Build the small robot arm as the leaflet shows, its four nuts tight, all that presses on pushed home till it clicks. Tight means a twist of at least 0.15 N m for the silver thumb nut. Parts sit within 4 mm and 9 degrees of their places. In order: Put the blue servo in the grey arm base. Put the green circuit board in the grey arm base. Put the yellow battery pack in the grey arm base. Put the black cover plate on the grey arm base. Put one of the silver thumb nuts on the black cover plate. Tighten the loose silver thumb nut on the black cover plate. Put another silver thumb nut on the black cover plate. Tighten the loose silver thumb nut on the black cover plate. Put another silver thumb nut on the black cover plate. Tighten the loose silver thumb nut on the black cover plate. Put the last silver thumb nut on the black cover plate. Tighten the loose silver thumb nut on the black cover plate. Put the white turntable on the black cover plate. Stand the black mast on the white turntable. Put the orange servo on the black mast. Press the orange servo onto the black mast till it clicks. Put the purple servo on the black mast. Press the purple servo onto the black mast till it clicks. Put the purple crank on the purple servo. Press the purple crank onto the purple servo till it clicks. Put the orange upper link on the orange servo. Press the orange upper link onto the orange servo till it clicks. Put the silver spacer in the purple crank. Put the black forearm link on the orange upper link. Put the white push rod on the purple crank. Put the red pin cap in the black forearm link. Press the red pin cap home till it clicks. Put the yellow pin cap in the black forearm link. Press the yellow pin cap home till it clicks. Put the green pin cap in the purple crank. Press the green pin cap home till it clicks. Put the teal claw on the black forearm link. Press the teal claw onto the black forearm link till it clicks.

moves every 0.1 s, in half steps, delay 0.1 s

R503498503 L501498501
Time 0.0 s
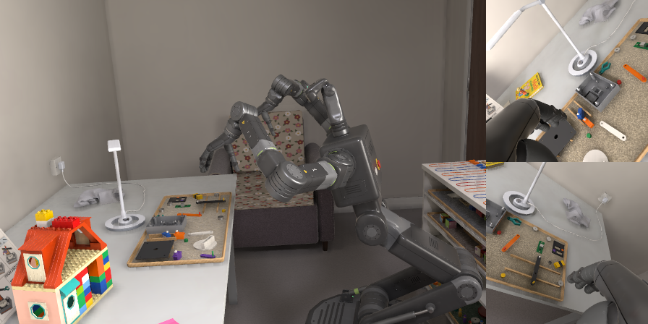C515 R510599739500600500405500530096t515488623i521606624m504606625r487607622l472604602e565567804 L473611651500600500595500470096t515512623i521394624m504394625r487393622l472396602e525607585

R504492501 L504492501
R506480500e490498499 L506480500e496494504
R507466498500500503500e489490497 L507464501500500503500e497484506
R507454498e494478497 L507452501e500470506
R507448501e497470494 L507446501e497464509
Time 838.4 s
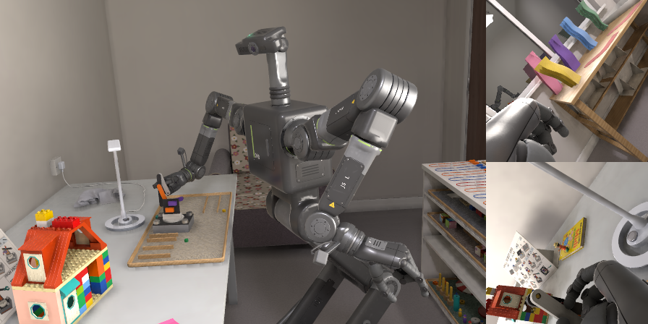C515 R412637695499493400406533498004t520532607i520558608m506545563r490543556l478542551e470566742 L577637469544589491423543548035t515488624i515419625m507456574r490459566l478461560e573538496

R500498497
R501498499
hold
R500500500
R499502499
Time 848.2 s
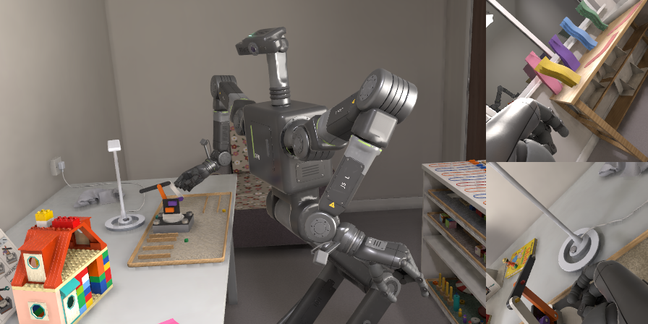C515 R428642708470528409413532538014t518526606i518568608m506544574r490540566l479539560e475548740 L577637469544589491423542548035t515488624i515419625m507456574r490459566l478461560e573538496

R500500497540494496500
R499502499538492495500
R497502497538490495500
R496502496538490492500
R496504496538488492500
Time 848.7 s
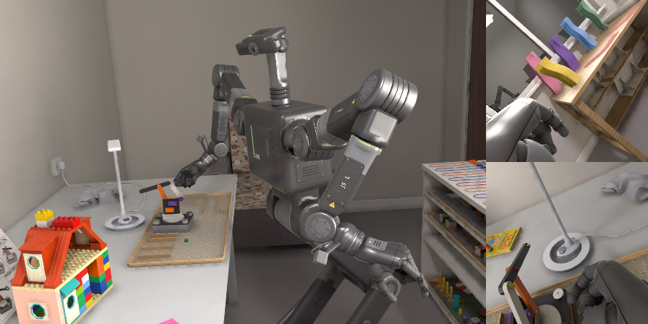C515 R429643708477561424412520543014t518526606i518568608m506544574r490540566l479539560e478538736 L577637469544589491423543548035t515488624i515419625m507456574r490459566l478461560e573538496

R496506496537486493500
R494508494537484493500
R491510495537484493500
R491512495537482493500
R493514496535482495500
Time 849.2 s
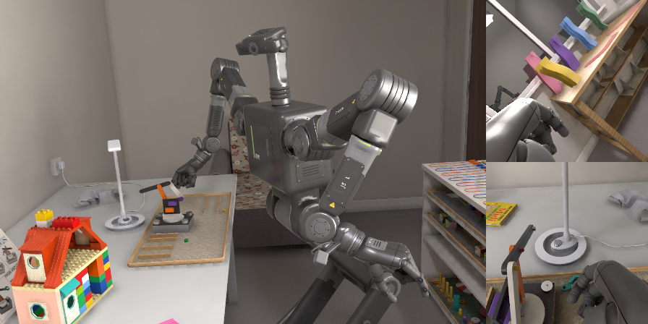C515 R428647708490584446408513537014t518526606i518568608m506544574r490540566l479539560e478532733 L577637469544589492423542548035t515488624i515419625m507456574r490459566l478461560e573538496

R493518496535482495500
R493520496534480496500
R494524494534478496500
R493528496534478496500
R494538497534478499500
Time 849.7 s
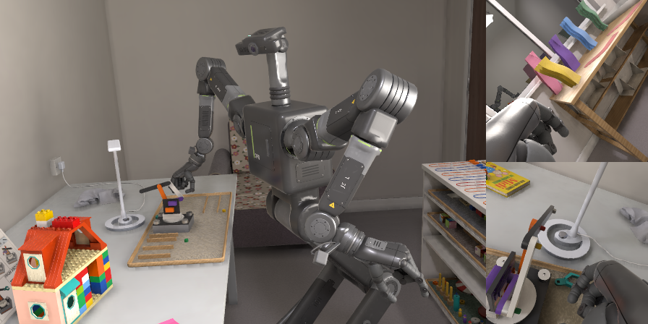C515 R428652708500595470403508524014t518526606i518568608m506544574r490540566l479539560e465529725 L577638469544589492423542548035t515488624i515419625m507456574r490459566l478461560e573538496

R494546497531478502500
R499558499528478505500
R500566500524482506500
R501562501516488507500
R499546501507494504500
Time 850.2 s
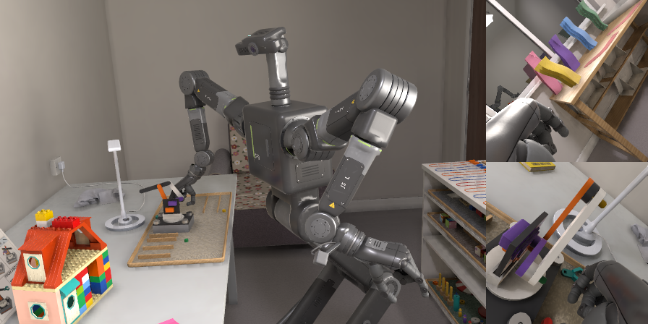C515 R427667708501600498400501506014t518526606i518568608m506544574r490540566l479539560e448541720 L577638469544589492423542548035t515488624i515419625m507456574r490459566l478461560e573538496

R497524500
R499508499
hold
hold
hold
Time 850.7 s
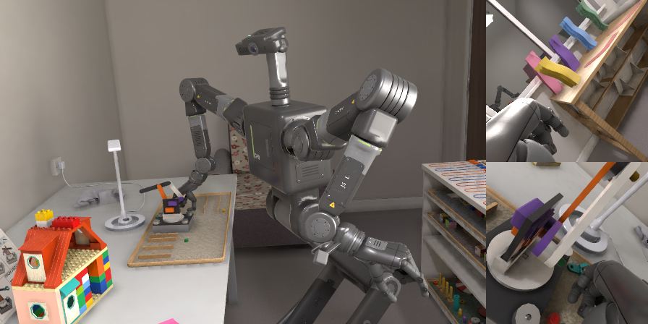C515 R427671709500600500400500505014t518526606i518568608m506544574r490540566l479539560e447548723 L577637469544589492423542548035t515488624i515419625m507456574r490459566l478461560e573538496

R497512500
R500524500e496528507
R501526501e497530509
R500518500e500520508
R497514500
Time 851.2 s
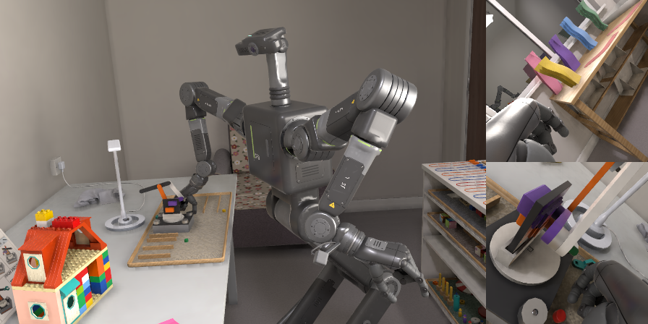C515 R427675709500600500400500505014t518526606i518568608m506544574r490540566l479539560e447552724 L577638469544589492423542548035t515488624i515419625m507456574r490459566l478461560e573538496

R497514500
R499512499
R499508499
R499506499
R500506500
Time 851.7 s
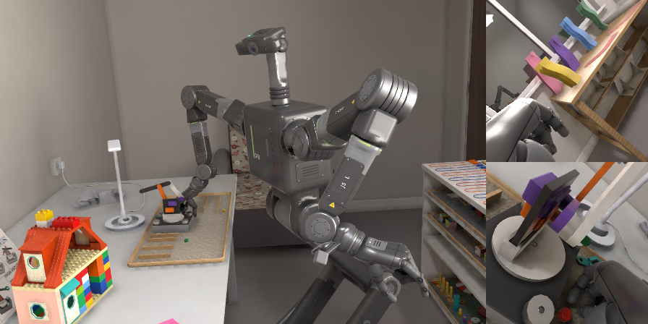C515 R427678709500600500400500505014t518526606i518568608m506544574r490540566l479539560e448555726 L577637469544589492423542548035t515488624i515419625m507456574r490459566l478461560e573538496

hold
R497500500
hold
hold
hold
R499502499
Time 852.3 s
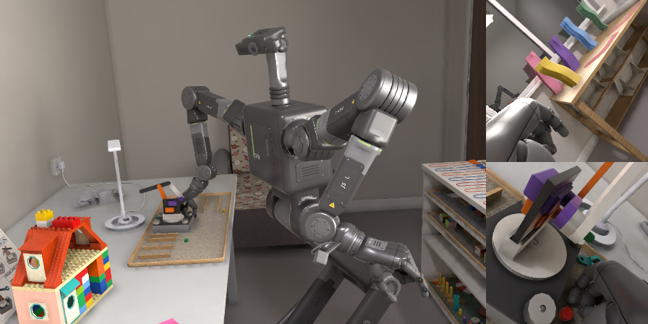C515 R427679709500600500400500505014t518526606i518568608m506544574r490540566l479539560e448556727 L577637469544589492423542548035t515488624i515419625m507456574r490459566l478461560e573538496

Rt500503500i500497500
Rt500505500i500495500
hold
Rt500503500i501495500
Ri501495500
